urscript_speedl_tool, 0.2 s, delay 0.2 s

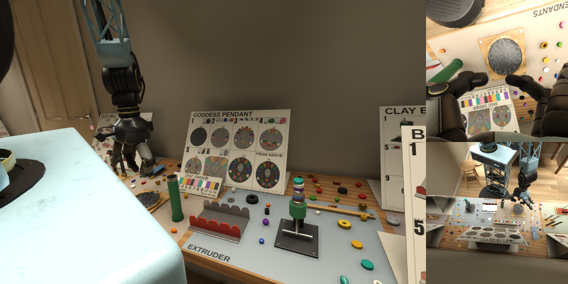R -247 234 574, -2 100 2, -73 -3 69, 30, tips 0 -28 158, 30 122 159, 0 25 160, -30 124 157. Camera 1141, -2 26 97, 100 8 0

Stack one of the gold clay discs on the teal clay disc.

speedl(in_tool([-0.048, 0.232, 0.118, 0.01, -0.01, -0.66]), a=5)
rq_move(205)
set_thumb([0.000, 0.000, 0.000])
set_index([0.000, 0.000, 0.000])
set_middle([0.000, 0.000, 0.000])
set_ring([0.000, 0.000, 0.000])
